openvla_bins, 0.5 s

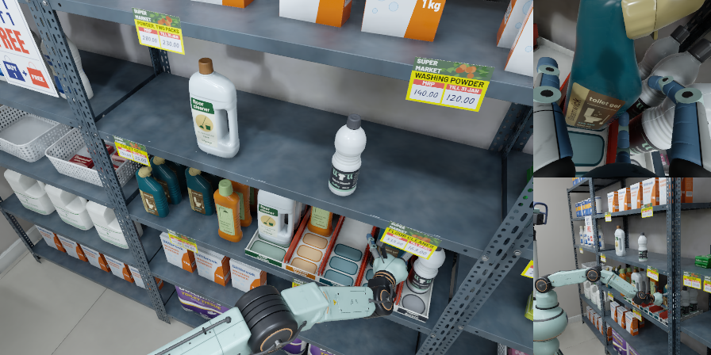R 402 219 1159, 53 -38 76, 84 37 -40, 109, tips 0 -97 140, 41 26 148, -36 24 147. Base. Camera 1071, 0 -72 -69

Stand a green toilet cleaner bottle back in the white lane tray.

128 132 121 128 128 128 193 128 130 128 128 128 128 126 126 127 128 128 128
